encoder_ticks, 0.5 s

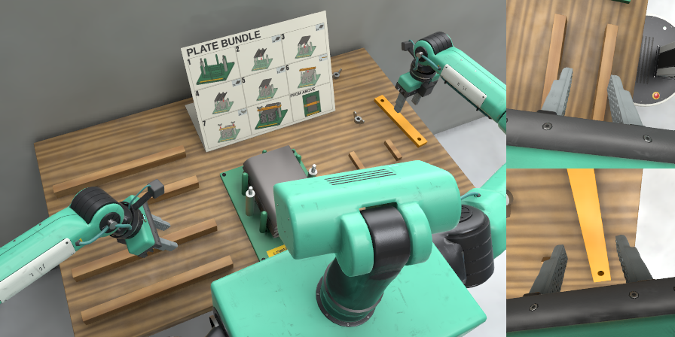R joints 51 73 -52 83 -100 88 2, 555 -601 82, 1 1 -100, 8 -100 -1, 56. L joints 101 68 -106 137 -78 56 -28, 388 174 182, -1 -50 -87, -100 4 0, 41. Torso joints 623. Base. Camera -77 217 1100, 49 -26 -83, -42 -91 3
2623,2876,1453,2993,910,3044,2071,56,3192,2821,845,3608,1159,2681,1726,41,623,0,0,2048

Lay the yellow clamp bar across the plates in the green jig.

2580,2853,1436,2960,895,2981,2054,56,3192,2821,846,3608,1160,2682,1726,41,623,0,0,2048
